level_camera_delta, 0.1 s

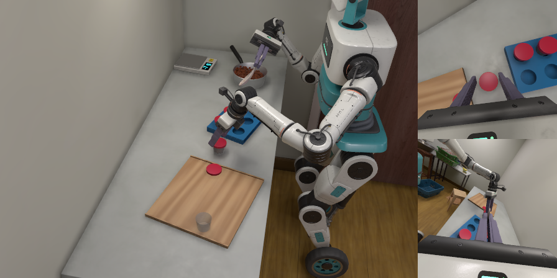R 211 867 1568, -32 24 -92, -89 -40 21, 3. L 43 1024 1269, -34 91 25, 60 1 80, 66. Base. Camera 1091, 1 63 78, 100 -1 0

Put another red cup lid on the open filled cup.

R500500500500500500497 L500498500 B500500500
